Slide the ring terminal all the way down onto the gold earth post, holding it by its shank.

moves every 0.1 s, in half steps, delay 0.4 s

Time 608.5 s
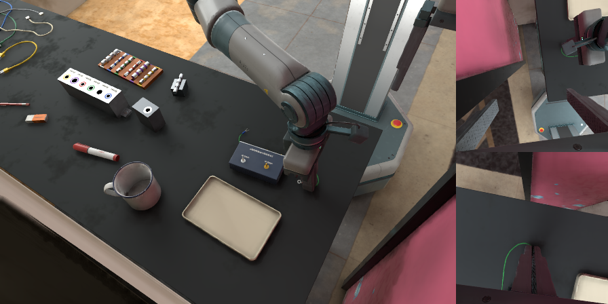C557 R528665332511599493451499413003e481593412 L573601335500600500415500553128e648570326

R497496503487500478500
hold
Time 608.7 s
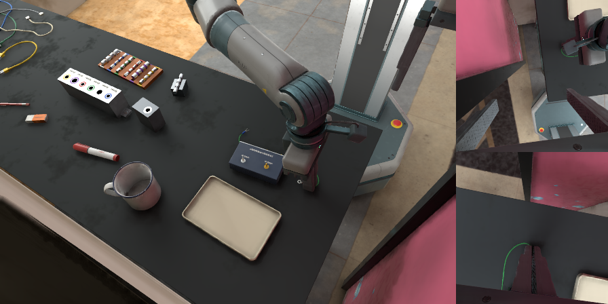C557 R528665332513599491451499413003e480593413 L573601335500600500415500553128e648570326

R501498503
hold
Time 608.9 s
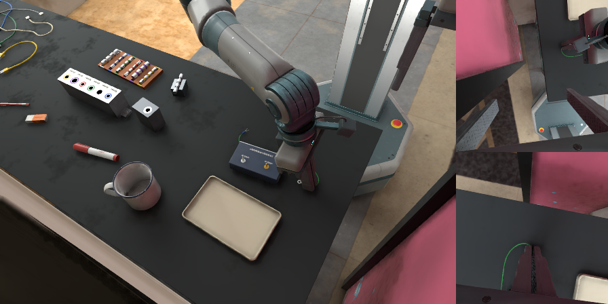C557 R528664332521597487451499413003e477595416 L573601335500600500415500553128e648570326

hold
hold
